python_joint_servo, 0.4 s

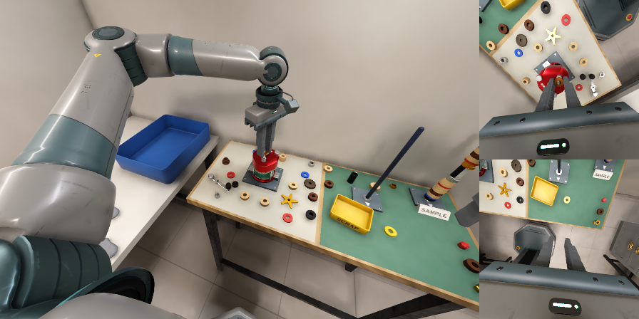R joints 120 52 -91 126 -61 98 71, 435 -246 1047, 0 0 -100, 8 -100 0, 29. L joints 109 37 -102 107 103 -84 -47, 583 169 934, 4 -1 -100, -91 42 -4, 23. Torso joints 587. Base. Camera 130 36 1319, 66 33 -68, 44 -90 0
right.servo_j([2.101, 0.916, -1.586, 2.196, -1.072, 1.703, 1.236])
right.gripper.move(0.029)
left.servo_j([1.902, 0.647, -1.780, 1.871, 1.789, -1.462, -0.814])
left.gripper.move(0.023)
torso.move(0.587)
base.move(0.000, 0.000, 0.000)

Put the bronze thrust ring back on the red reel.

right.servo_j([2.100, 0.915, -1.586, 2.195, -1.073, 1.703, 1.235])
left.servo_j([1.890, 0.651, -1.779, 1.875, 1.771, -1.446, -0.812])
left.gripper.move(0.000)
